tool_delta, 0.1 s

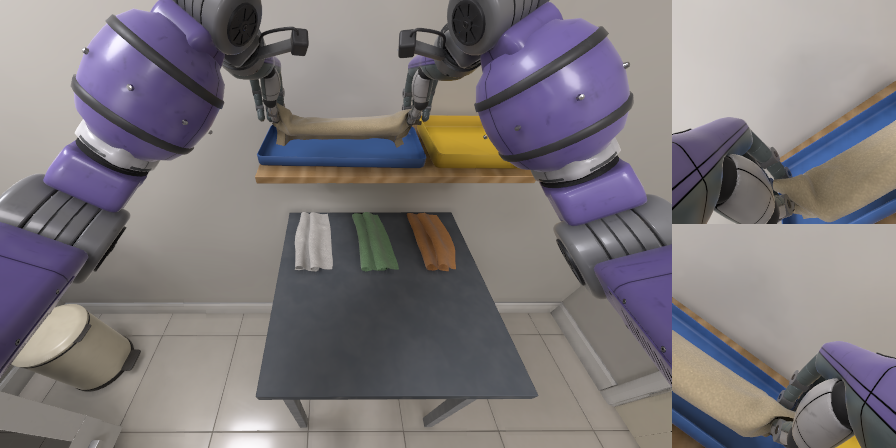R 139 196 473, -1 98 19, -3 -19 98, 0, tips 17 45 121, 21 59 125, 4 57 124, -13 53 122. L -112 197 482, -1 98 18, 4 18 -98, 0, tips 15 -47 121, 22 -58 126, 4 -53 123, -12 -51 122. Base. Head 0 45. Camera 632, 0 70 71, 100 0 0

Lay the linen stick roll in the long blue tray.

R499518506503500500500t501511494i499487495m500498499r500500500 L501482506497500500500t503487494i498515494m500502499r500500500 B500500500
